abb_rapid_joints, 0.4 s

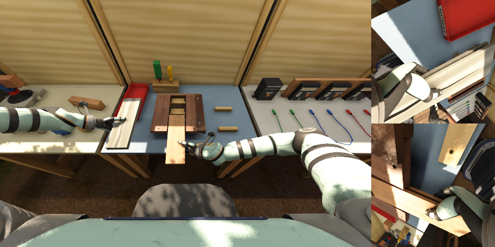R joints 53 41 -95 110 -2 -31 -98, 372 30 890, 47 88 4, -2 5 -100, 27, tips 14 34 104, 18 74 106, 4 75 105. L joints 82 84 -123 101 1 38 -133, 437 285 989, 37 -93 -2, 4 0 100, 15, tips 12 -26 104, 18 -53 105, 2 -54 106. Torso joints 336. Base. Head 0 52. Camera 90 2 1456, 58 0 -82, 0 -100 0
T_ROB_R: MoveAbsJ [52.6,41.0,-94.9,110.1,-1.9,-31.0,-98.0], vmax, fine, tool0;
T_ROB_R: g_MoveTo 27.4;
T_ROB_R: Set_thumb [13.6,34.2,103.9];
T_ROB_R: Set_index [18.3,73.6,105.5];
T_ROB_R: Set_middle [3.6,75.0,104.8];
T_ROB_L: MoveAbsJ [82.5,83.7,-123.5,100.6,1.1,37.9,-133.2], vmax, fine, tool0;
T_ROB_L: g_MoveTo 14.9;
T_ROB_L: Set_thumb [12.3,-26.0,103.6];
T_ROB_L: Set_index [18.3,-53.0,105.4];
T_ROB_L: Set_middle [2.5,-54.1,105.7];
Set_torso [335.7];
Set_base [0.0,0.0,0.0];
Set_head [-0.1,52.0];

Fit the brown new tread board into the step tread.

T_ROB_R: MoveAbsJ [35.9,33.7,-91.1,118.7,-0.9,-63.0,-92.8], vmax, fine, tool0;
T_ROB_R: g_MoveTo 78.9;
T_ROB_R: Set_thumb [12.5,-3.6,102.9];
T_ROB_R: Set_index [18.3,85.2,105.5];
T_ROB_R: Set_middle [3.6,89.4,104.9];
T_ROB_L: MoveAbsJ [82.7,83.7,-123.5,100.6,1.0,37.9,-133.0], vmax, fine, tool0;
T_ROB_L: g_MoveTo 0.0;
T_ROB_L: Set_thumb [15.0,-52.1,91.6];
T_ROB_L: Set_index [16.6,-31.3,95.4];
T_ROB_L: Set_middle [3.3,-42.8,101.3];
Set_base [0.1,0.0,0.0];
Set_head [0.0,51.9];
